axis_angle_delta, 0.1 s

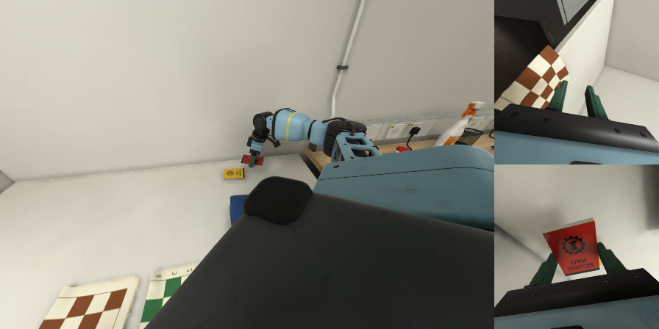R 455 -619 940, 19 9 -98, -41 91 1, 73. L 412 185 981, 87 3 -50, 50 -1 87, 34. Base. Head -55 38. Camera 104 -71 1421, 45 -64 -62, -82 -57 0

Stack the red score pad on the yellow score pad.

right position: 3.2 2.9 -0.5; rotation: -0.01 0.00 1.00 6.8; gripper: 6.4
left position: 0.0 0.0 0.0; rotation: -0.50 -0.83 -0.23 0.1
base: 0.0 0.0 0.0
head: 0.2 0.0
